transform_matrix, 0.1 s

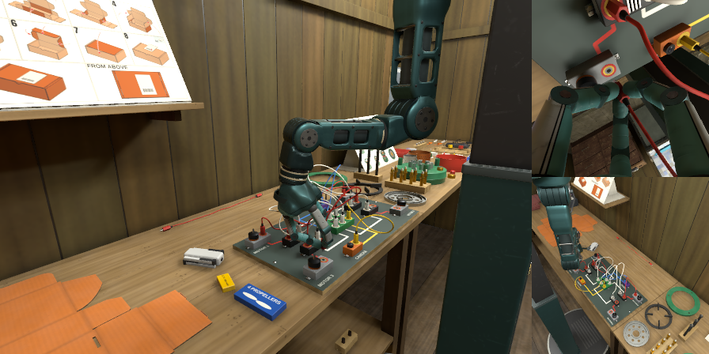R 161 190 80, -36 -29 -88, -67 -57 47, 5, tips 0 -10 149, 10 6 150, -9 5 150. Base. Camera -173 690 396, 69 -68 -27, -71 -71 -3
matrix: 0.643 -0.674 -0.364 0.161 -0.766 -0.573 -0.292 0.190 -0.012 0.466 -0.885 0.080; gripper: 0.005; thumb: 0.000 -0.010 0.149; index: 0.010 0.006 0.150; middle: -0.009 0.005 0.150
base: 0.000 0.000 0.000

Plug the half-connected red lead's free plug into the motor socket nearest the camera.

matrix: 0.641 -0.677 -0.360 0.161 -0.767 -0.571 -0.293 0.190 -0.007 0.464 -0.886 0.068; gripper: 0.030; thumb: 0.000 0.012 0.134; index: -0.027 -0.013 0.116; middle: 0.027 -0.012 0.117
